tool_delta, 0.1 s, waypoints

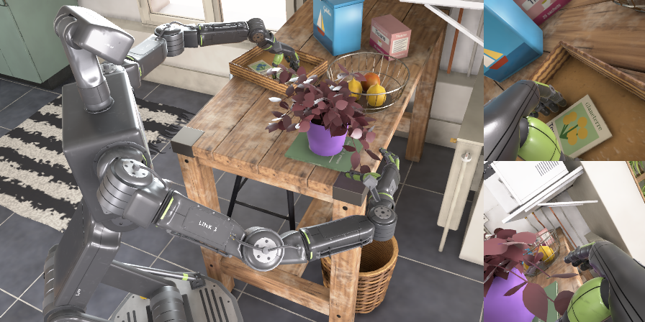R 247 875 957, -39 23 89, 88 -21 44, 96, tips 15 -13 123, 21 102 125, 4 107 125, -13 107 122, -28 104 102. L 67 924 1545, -2 100 1, -86 -2 -51, 78, tips 15 0 124, 21 -94 126, 4 -93 125, -13 -94 122, -27 -92 108. Camera 949, -7 66 75, 99 10 0

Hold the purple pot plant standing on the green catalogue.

R500500501501500500492t500501500i501488503m500500500 L500500500500500500501t500500500i500500500m500500500r500500500l499498500
